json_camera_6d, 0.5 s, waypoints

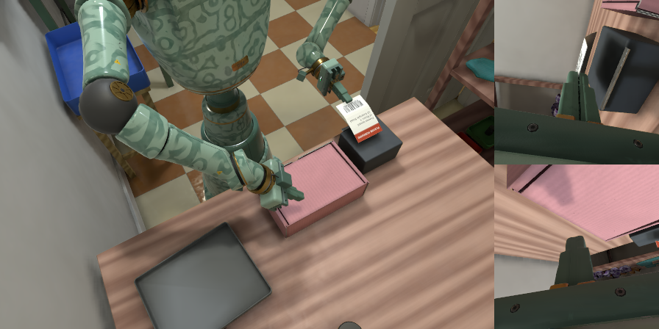R 131 80 852, 73 33 60, -5 -85 52, 0. L 300 -194 1003, 47 79 -39, 4 43 90, 0. Base. Camera 930, -9 -52 -85
{"right": {"position": [0.131, 0.080, 0.852], "rotation": [-0.685, 0.409, 0.603, -0.047, -0.851, 0.524], "gripper": 0.000}, "left": {"position": [0.300, -0.194, 1.003], "rotation": [-0.884, 0.436, -0.169, 0.037, 0.426, 0.904], "gripper": 0.000}, "base": [0.000, 0.000, 0.000]}

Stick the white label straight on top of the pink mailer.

{"right": {"position": [0.131, 0.081, 0.852], "rotation": [-0.685, 0.409, 0.603, -0.047, -0.851, 0.523], "gripper": 0.000}, "left": {"position": [0.176, -0.060, 0.930], "rotation": [-0.878, 0.445, -0.175, -0.032, 0.310, 0.950], "gripper": 0.000}, "base": [0.000, 0.000, 0.000]}
